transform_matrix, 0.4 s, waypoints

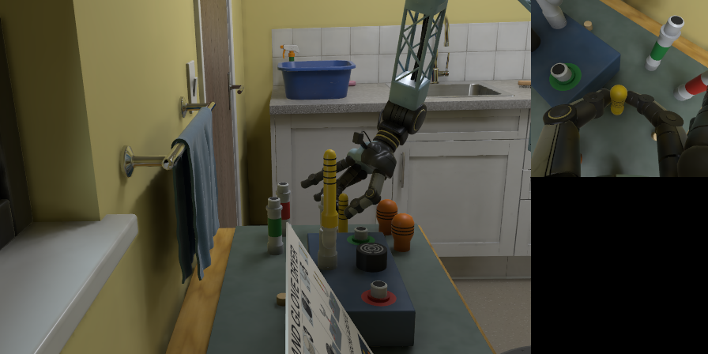R 632 -162 119, 68 26 -69, 36 -93 0, 16, tips 0 -23 176, 30 123 158, 0 16 178, -30 122 159. Camera 1135 987 577, -25 -92 -29, -96 27 -3
matrix: 0.645 0.355 0.677 0.632 0.244 -0.935 0.258 -0.162 0.724 -0.001 -0.690 0.119; gripper: 0.016; thumb: 0.000 -0.023 0.176; index: 0.030 0.123 0.158; middle: 0.000 0.016 0.178; ring: -0.030 0.122 0.159

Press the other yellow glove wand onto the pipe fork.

matrix: 0.645 0.355 0.677 0.635 0.244 -0.935 0.258 -0.157 0.724 -0.001 -0.690 0.155; gripper: 0.000; thumb: 0.000 0.005 0.162; index: 0.030 0.110 0.169; middle: 0.000 -0.025 0.152; ring: -0.030 0.110 0.169
